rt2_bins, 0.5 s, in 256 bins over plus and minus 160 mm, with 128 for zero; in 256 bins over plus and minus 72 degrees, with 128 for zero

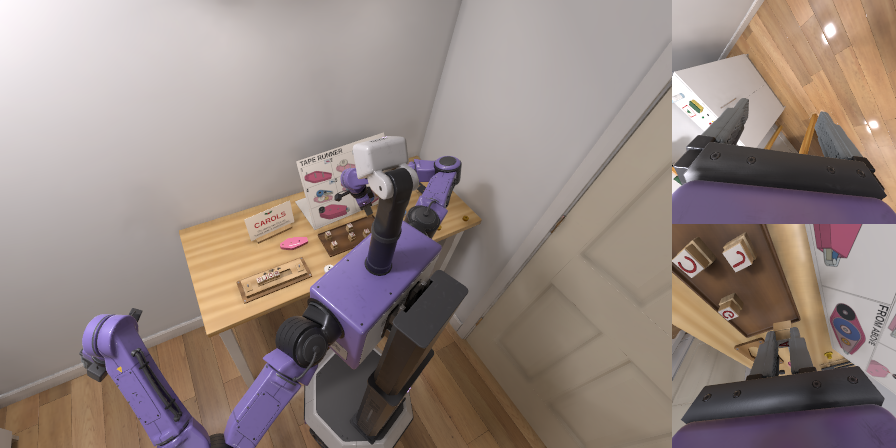R 360 -397 84, -20 -34 -92, 85 -53 1, 19. L 359 589 285, 26 31 -91, -88 -32 -36, 94. Base. Camera -181 445 1142, 42 -50 -76, -73 -68 4

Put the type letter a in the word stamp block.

0 128 128 128 125 121 109 254 128 128 128 128 128 128 0 128 128 128
